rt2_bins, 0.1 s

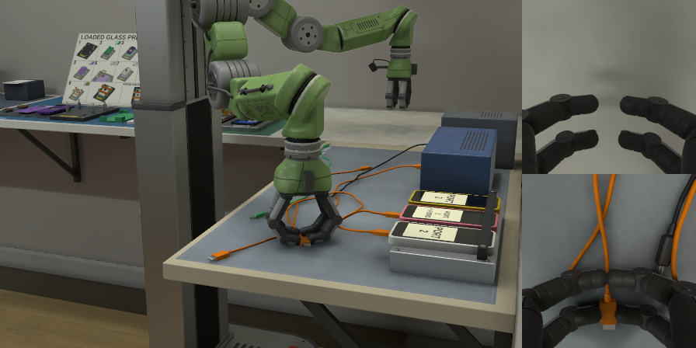R 381 -493 847, -1 0 -100, 86 51 0, 0, tips 19 -8 130, 18 5 130, -18 13 129, -18 -14 130. L 365 440 920, 0 0 -100, -1 100 0, 18, tips 18 16 130, 18 -17 130, -18 -17 130, -18 17 130. Base. Camera 714 -1482 1251, -37 89 -26, 93 38 -2

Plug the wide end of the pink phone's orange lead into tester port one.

0 128 128 134 128 128 128 255 128 128 128 128 128 128 128 128 128 128 128 128 128 128 128 128 128 128 220 128 128 128 128 128 128 128 128 128 128 128 128 128 128 128
